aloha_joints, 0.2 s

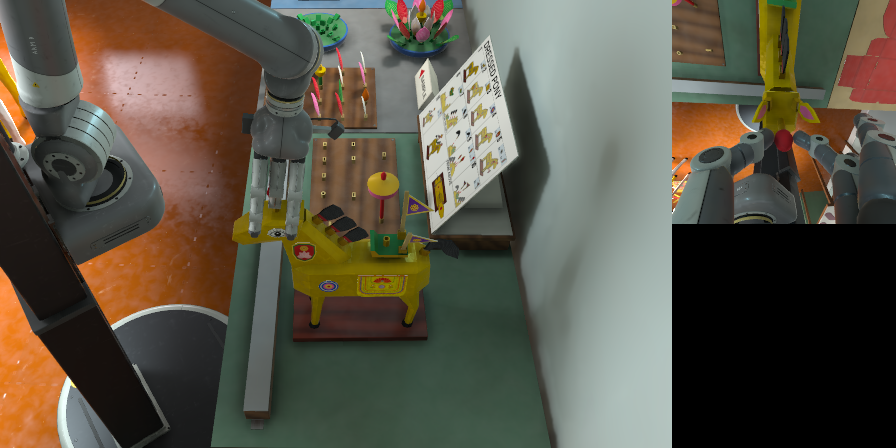R joints 37 1 -1 122 -31 78 67, 316 -252 421, -20 -2 -98, -53 -84 12, 25, tips 0 -25 175, 30 99 175, 0 23 178, -30 99 175. Torso joints 824. Base. Camera -23 -949 1266, 35 52 -78, 82 -57 -1
[0.649, 0.012, -0.021, 2.124, -0.538, 1.368, 1.164, 0.16, 0.000, -0.025, 0.175, 0.030, 0.099, 0.175, 0.000, 0.023, 0.178, -0.030, 0.099, 0.175, 0.824, 0.000, 0.000, 0.000]

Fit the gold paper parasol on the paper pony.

[0.644, -0.009, -0.020, 2.088, -0.561, 1.435, 1.128, 0.18, 0.000, -0.026, 0.175, 0.030, 0.110, 0.168, 0.000, 0.025, 0.178, -0.030, 0.111, 0.168, 0.824, 0.000, 0.000, 0.000]
